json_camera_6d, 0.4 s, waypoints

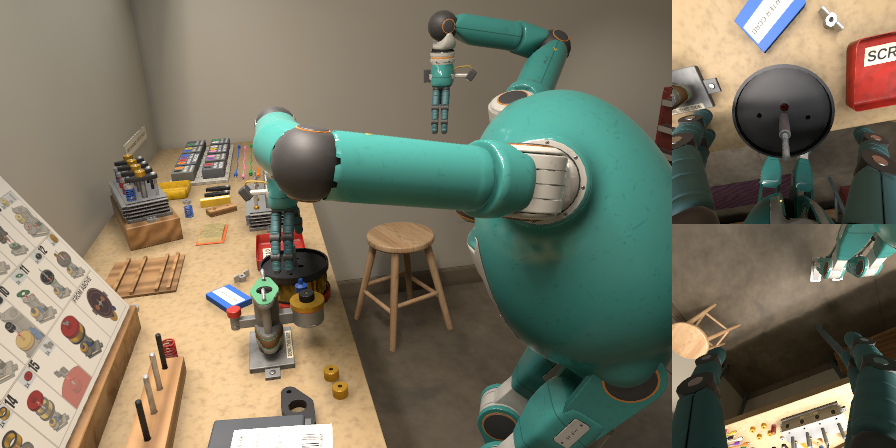R 275 -265 1405, 7 93 37, -26 38 -89, 126, tips 0 -75 146, 12 74 147, -12 74 147. L -85 45 1036, 8 92 39, 10 -40 91, 126, tips 0 85 140, 12 -83 142, -12 -83 141. Base. Camera 1374, -6 -93 -37
{"right": {"position": [0.275, -0.265, 1.405], "rotation": [0.962, 0.040, -0.269, -0.264, 0.376, -0.888], "gripper": 0.126, "thumb": [0.000, -0.075, 0.146], "index": [0.012, 0.074, 0.147], "middle": [-0.012, 0.074, 0.147]}, "left": {"position": [-0.085, 0.045, 1.036], "rotation": [-0.991, 0.037, 0.128, 0.103, -0.400, 0.911], "gripper": 0.126, "thumb": [0.000, 0.085, 0.140], "index": [0.012, -0.083, 0.142], "middle": [-0.012, -0.083, 0.141]}, "base": [0.000, 0.000, 0.000]}

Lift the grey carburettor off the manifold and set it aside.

{"right": {"position": [0.275, -0.265, 1.405], "rotation": [0.962, 0.041, -0.269, -0.264, 0.376, -0.888], "gripper": 0.126, "thumb": [0.000, -0.075, 0.146], "index": [0.012, 0.074, 0.147], "middle": [-0.012, 0.074, 0.147]}, "left": {"position": [-0.089, -0.001, 1.011], "rotation": [-0.995, 0.056, 0.080, 0.051, -0.399, 0.915], "gripper": 0.121, "thumb": [0.000, 0.068, 0.146], "index": [0.012, -0.068, 0.147], "middle": [-0.012, -0.068, 0.147]}, "base": [0.000, 0.000, 0.000]}
